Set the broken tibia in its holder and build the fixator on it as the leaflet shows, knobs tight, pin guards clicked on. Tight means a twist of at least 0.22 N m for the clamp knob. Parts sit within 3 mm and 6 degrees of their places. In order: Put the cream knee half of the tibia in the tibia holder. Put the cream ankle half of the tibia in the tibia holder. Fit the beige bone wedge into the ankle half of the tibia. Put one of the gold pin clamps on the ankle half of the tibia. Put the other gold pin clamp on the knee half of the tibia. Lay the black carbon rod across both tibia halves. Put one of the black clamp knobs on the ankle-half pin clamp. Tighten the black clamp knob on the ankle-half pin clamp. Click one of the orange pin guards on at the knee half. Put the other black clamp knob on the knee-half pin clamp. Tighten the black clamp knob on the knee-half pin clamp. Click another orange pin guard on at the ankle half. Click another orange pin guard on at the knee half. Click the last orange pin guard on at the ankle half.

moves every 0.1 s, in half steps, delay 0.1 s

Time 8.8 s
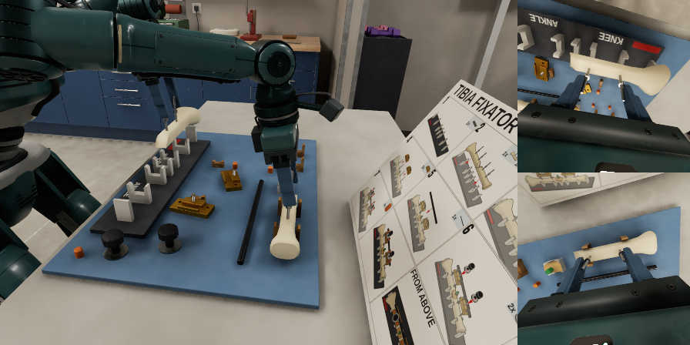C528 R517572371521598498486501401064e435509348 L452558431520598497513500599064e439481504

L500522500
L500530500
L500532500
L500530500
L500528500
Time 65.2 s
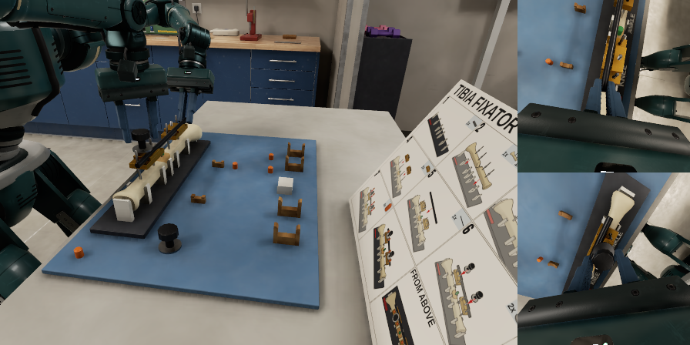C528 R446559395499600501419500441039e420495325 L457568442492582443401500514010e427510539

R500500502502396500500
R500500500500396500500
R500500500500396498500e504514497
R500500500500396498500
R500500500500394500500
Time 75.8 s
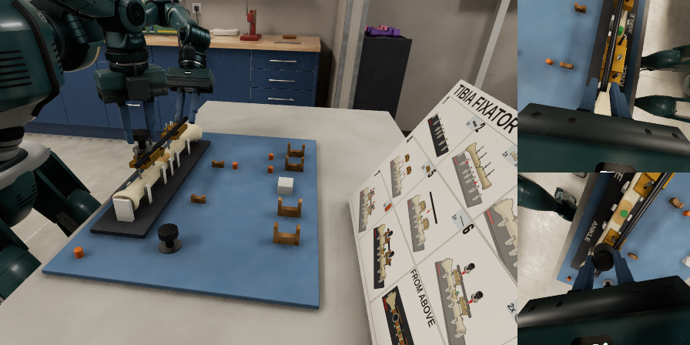C528 R446559396500600501585499553031e412473336 L457568442492582443401500514022e427510539

R500500498500532502500
R500500500498514500500
hold
hold
R500500500500504500512
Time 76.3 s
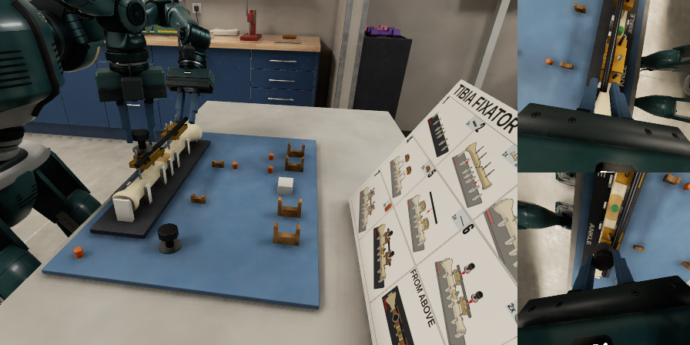C528 R446559395500600501594500533030e411471338 L457568442492582443401500514022e427510539

hold
hold
R500500500500500500500
R500498500 L500498502
R500484500 L501486506
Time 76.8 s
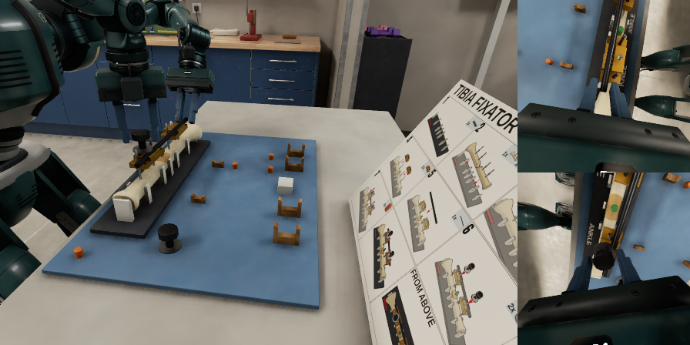C528 R446559395500600501595500532042e411471338 L457568442492582443401500514022e427510539

R500468500500498500500 L505472509
R503460494500488500500 L527468508506500499500
R508462483500474500500 L553476503514500500504
R515482474500454500500 L582502497524500499500e551470444
R519506465500440500500 L604526496530500496500e564472422
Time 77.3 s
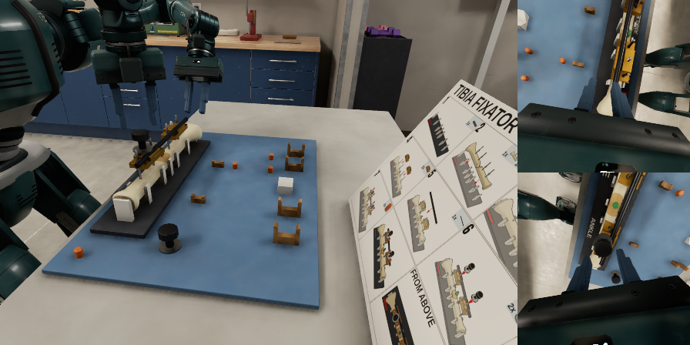C528 R447551393500600501589500545042e408470335 L465562444493586449401499514026e429507537

R521520463500434500500 L615538496530500496500e566482410
R519522461500434500506 L615542496532500496500e563498404
R519522461500432500500 L615542498531500494500e559508399
R519522461500432500500 L611542499529500494500e550514396
R521522461500432500500 L595542499525500494500
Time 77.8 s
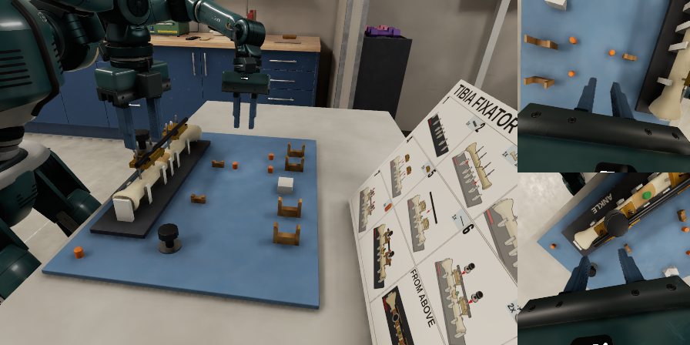C528 R452556383500600501545499589048e410479325 L496572442496597476401499514026e446504512

R519522461500432500500 L576540497522500495500
R519522463500432500500 L548536499514500496500
R519522463500432500500 L524530501508500497500
R519522463500432500500 L510518503
R519522461500432498500e496524482 L504506501
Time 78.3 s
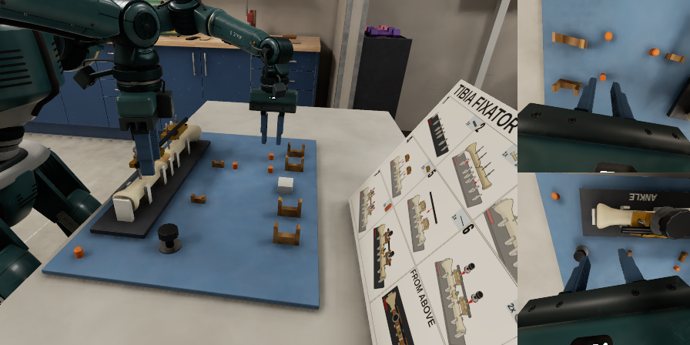C528 R458562372499600501482499598048e410489317 L511582442498599489401500514026e453510493

R519522461500432498500e494520483
R519522461500432500500
R521522461500432500500
R519524463500434500500
R516524470500442500500
